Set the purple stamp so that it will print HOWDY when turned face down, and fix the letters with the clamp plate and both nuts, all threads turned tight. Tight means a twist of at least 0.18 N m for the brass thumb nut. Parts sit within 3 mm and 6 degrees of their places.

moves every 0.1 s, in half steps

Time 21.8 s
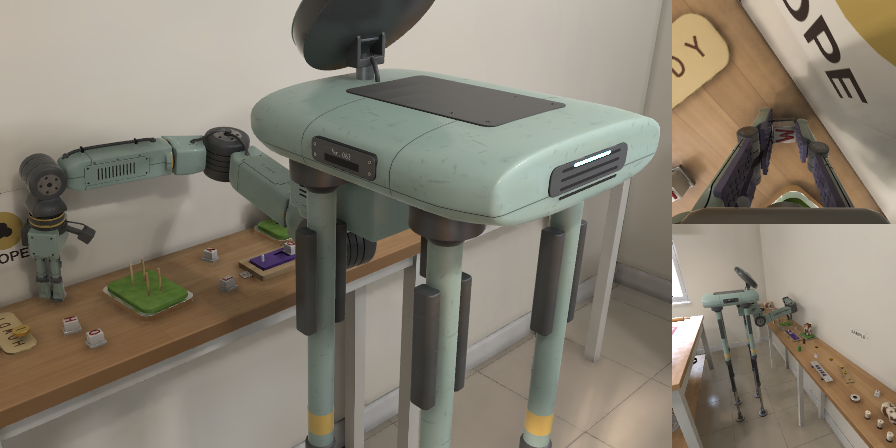C524 R355669553487598513492486599025e439613594

R501482498500504500500
R504448501497510500500
R520414503496522499500e512460497
R546396505493538500500e534442505
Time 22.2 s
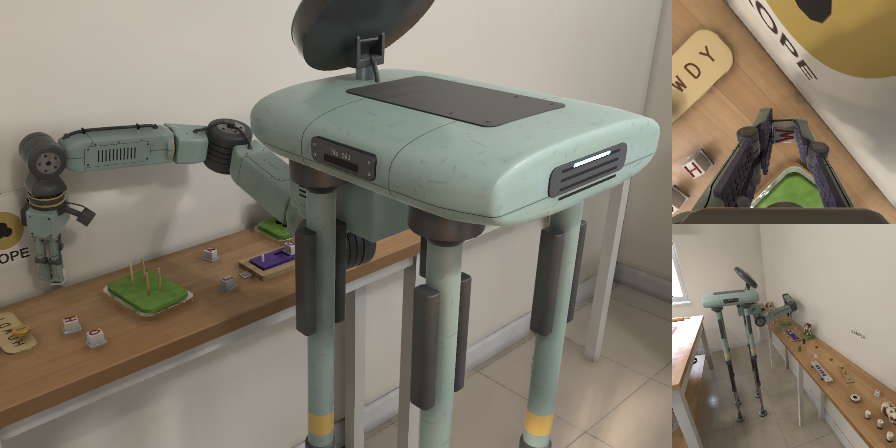C524 R358656554488599512504489599025e440609594

R577404508491552498500
R606432512491560498500
R624462515491564496500e589468542
R632484514491566496500e599474542
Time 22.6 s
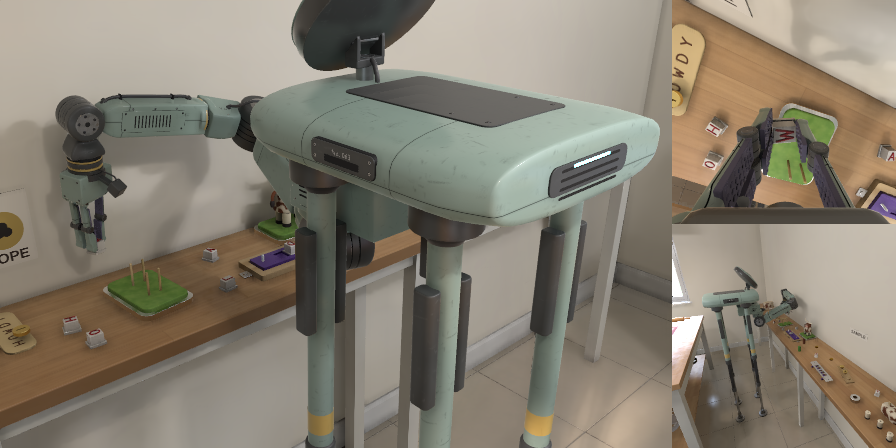C524 R381643556493599509546495588025e455599600

R636494515492568494500e606480539
R640500517492570494500e615482534
R636502522494568495500e621484526
R634502531495568494500e628486516
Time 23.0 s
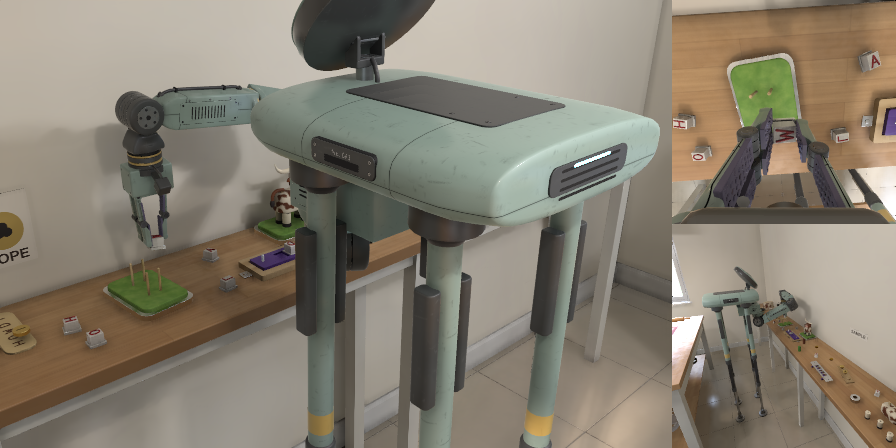C524 R410643561499600507584498555025e480595608

R632500541496568492500e636492509
R626500552496568492500e638498499
R623502563496568492500e647502488
R616502572499566492500
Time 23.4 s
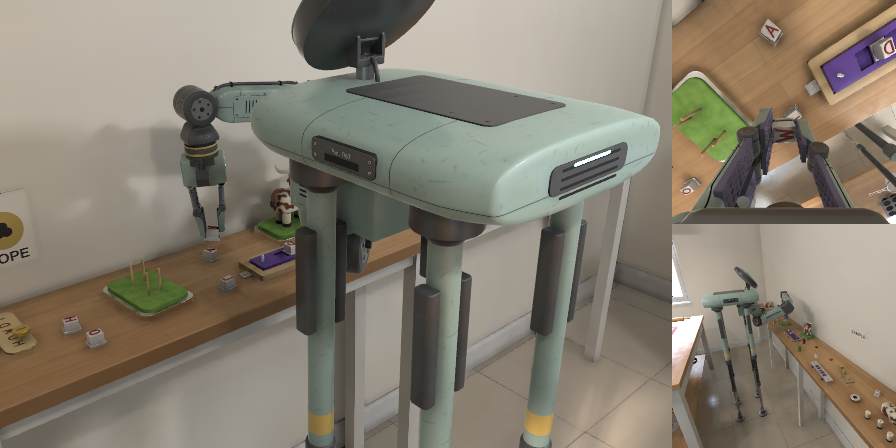C524 R437643572505600503600494508025e511594608

R614502581502570491500
R607500583502568491500
R609504587503568490500
R607510588504568491500
